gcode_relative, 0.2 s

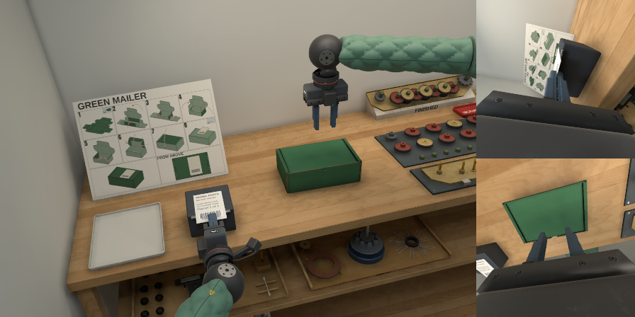R 850 23 177, 0 0 -100, -23 -97 0, 37. L 731 412 75, 98 -22 0, 0 0 -100, 0. Base. Camera -68 590 777, 80 -26 -55, -37 -92 -10

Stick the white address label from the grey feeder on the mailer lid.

T2 G91 G1 X-1.0 Y0.5 Z2.6 A0.0 B0.0 C0.0 S0.0
